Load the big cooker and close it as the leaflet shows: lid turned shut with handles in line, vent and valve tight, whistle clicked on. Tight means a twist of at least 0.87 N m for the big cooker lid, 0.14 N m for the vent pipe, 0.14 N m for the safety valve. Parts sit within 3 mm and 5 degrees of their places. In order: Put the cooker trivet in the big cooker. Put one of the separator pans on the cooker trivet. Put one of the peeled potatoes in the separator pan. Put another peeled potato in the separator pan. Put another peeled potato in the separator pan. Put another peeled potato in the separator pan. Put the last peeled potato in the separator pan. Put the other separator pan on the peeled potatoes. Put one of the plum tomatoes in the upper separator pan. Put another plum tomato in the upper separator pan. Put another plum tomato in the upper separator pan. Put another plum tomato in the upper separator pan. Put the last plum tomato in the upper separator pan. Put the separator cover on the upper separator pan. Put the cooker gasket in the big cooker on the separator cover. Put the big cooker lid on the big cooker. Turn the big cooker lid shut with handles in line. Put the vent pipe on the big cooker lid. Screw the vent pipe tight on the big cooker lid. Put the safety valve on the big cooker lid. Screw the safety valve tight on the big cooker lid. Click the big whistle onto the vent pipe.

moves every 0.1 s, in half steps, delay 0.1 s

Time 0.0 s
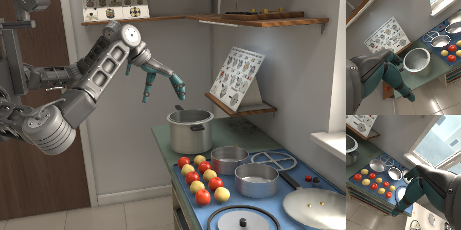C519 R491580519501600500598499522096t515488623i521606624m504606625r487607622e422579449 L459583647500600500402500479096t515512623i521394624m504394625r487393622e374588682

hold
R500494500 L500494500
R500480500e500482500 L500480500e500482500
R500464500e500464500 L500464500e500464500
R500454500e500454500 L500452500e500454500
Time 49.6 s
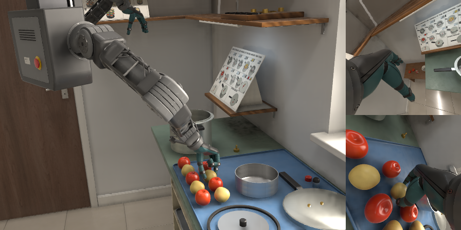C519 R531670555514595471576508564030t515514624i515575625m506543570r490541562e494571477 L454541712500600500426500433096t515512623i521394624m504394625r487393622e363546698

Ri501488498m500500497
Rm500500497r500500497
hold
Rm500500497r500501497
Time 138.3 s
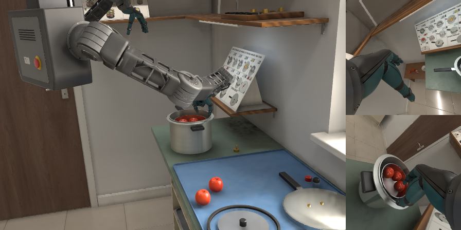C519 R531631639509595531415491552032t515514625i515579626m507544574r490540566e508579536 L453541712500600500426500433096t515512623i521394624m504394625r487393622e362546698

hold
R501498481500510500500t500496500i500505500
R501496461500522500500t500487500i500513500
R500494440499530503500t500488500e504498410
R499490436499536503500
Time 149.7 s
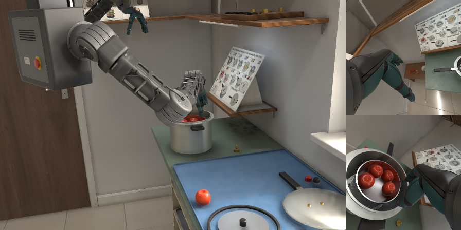C519 R530631639522597506509492599035t515512624i515580625m507544574r490540566e499592524 L454541711500600500426500433096t515512623i521394624m504394625r487393622e363546698

hold
hold
R498494476500510500500t500489500i500512500
R495488450500520500500
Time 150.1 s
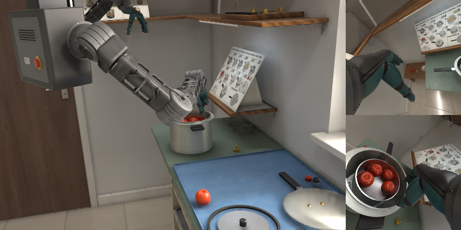C519 R530630637522597506512491599038t515510625i515583626m507544574r490540566e498592522 L454541712500600500426500433096t515512623i521394624m504394625r487393622e363546698

R492488424498530501500
R492488413499536503500
R491500406499536503500
R491512406497536502500
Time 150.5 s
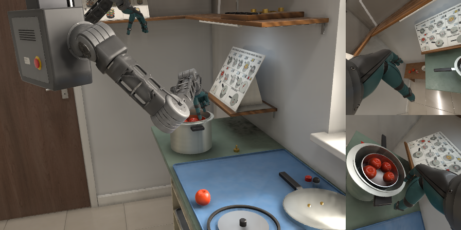C519 R529628622521598501533492594051t515502624i515592625m507544574r490540566e496592511 L453541712500600500426500433096t515512623i521394624m504394625r487393622e363546698

R492522408497538502500e474494430
R492526408498538501500
R491528406498538501500
R491530406497538502500
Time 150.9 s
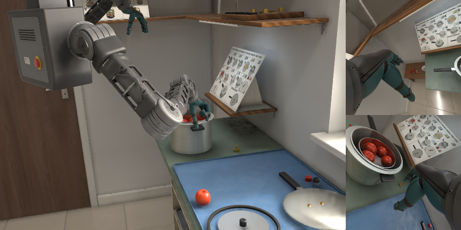C519 R527634599519598494561493579052t515501624i515592625m507544574r490540566e488591492 L454541711500600500426500433096t515512623i521394624m504394625r487393622e362546698

R492530408497538502500
R492530408498538501500
R492530408498538501500
R493530407497538502500
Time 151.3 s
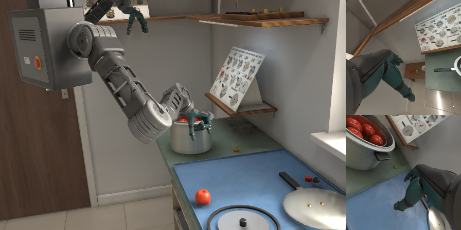C519 R525641578515598488581495559052t515501624i515592625m507544574r490540566e480588479 L453541711500600500426500433096t515512623i521394624m504394625r487393622e362546698

R493530407497538502500
R492530408498536501500
R492530408498536501500
R492528408497538502500e463480463
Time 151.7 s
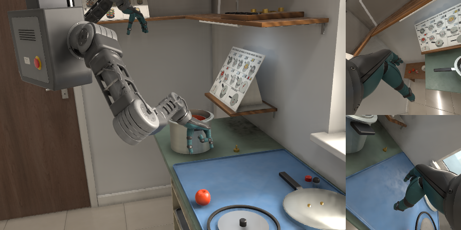C519 R523647558509598484594497534052t515501624i515592625m507544574r490540566e471584470 L453541711500600500426500433096t515512623i521394624m504394625r487393622e362546698

R493528407497538502500e463482468
R493530407498538501500e458486471
R492532405498538501500e455488473
R492530408497538502500
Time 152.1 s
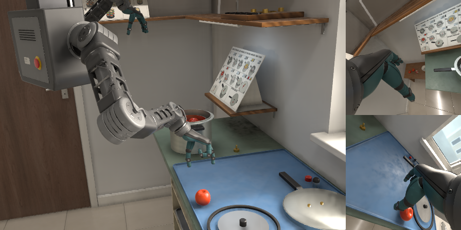C519 R521654537503598481600499506052t515501624i515592625m507544574r490540566e462580463 L453541711500600500426500433096t515512623i521394624m504394625r487393622e363546698

R494528409497538502500
R494528412498536501500
R494524428498528501500
R496516449498520501500e480494493
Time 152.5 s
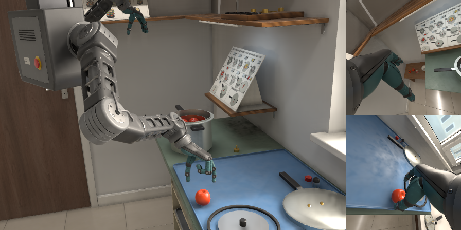C519 R519659519496598480598500481052t515501624i515592625m507544574r490540566e452579460 L453541711500600500426500433096t515512623i521394624m504394625r487393622e363546698

R499508473498512501500
hold
hold
hold
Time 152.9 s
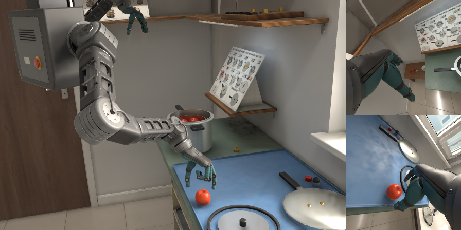C519 R519660516495598480597500476052t515501624i515592625m507544574r490540566e451579459 L453541712500600500426500433096t515512623i521394624m504394625r487393622e362546698

R505522502t500506500i500494500
R509542500t500512500i500488500
R505548497t500512500i500488500
R502542495t500511500i500488500
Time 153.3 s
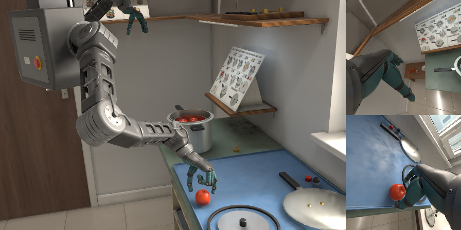C519 R520667515494598480597500476036t515511624i515582625m507544574r490540566e452582462 L454541712499600500426500433096t515512623i521394624m504394625r487393622e362546698

R499524494t500510500i500488500
R499508498t500509500i499500500
Rt501501499i501497499
Rt501505499i501492499m500500498r500500498
Rt501507499i501486498m500500497r500500497
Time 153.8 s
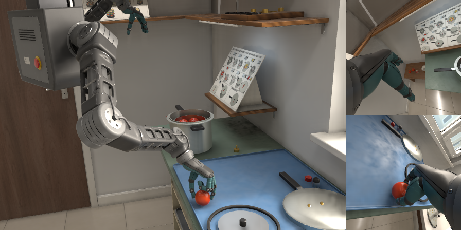C519 R520670515495598480597500476030t515515624i515577625m507544573r490540566e451583462 L454541711500600500426500433096t515512623i521394624m504394625r487393622e362546698

Rt501509499i501488498m500500497r500500497
Rt501512499i501487498m500500497r500500497
Rm500500497r500500497
Rm500500497r500500497
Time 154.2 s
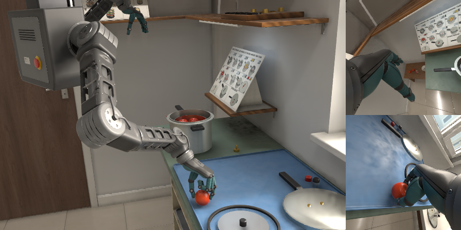C519 R520670515495598480597500476029t515516624i515575625m507544569r490541562e451583462 L454541711500600500426500433096t515512623i521394624m504394625r487393622e362546698

Rm500500497r500500497
hold
Rm500500497r500501497
R498498501
R499474503m500500497e506486490
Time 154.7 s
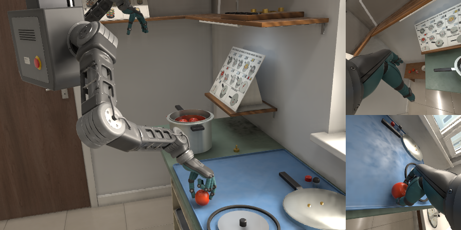C519 R520670515495598480597500476028t515516624i515575625m507544565r490541558e451583462 L454541711500600500426500433096t515512623i521394624m504394625r487393622e363546698

R500448509t500511498m500501498r500501499e509476483
R501436534501496497500e515488494
R500440564500492500500
R497450589500490500500
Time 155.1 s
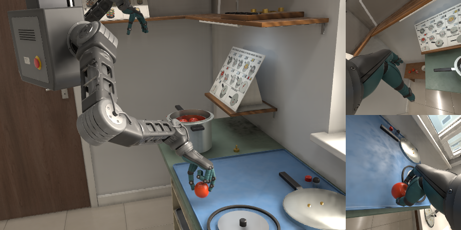C519 R520660520496598480597500478029t515516624i515575625m507545563r490542556e454581461 L454541711500600500426500433096t515512623i521394624m504394625r487393622e363546698

R499456599500490500500
R497460605500490500500
R497460605500490500500
R497458605500488500500e542546566
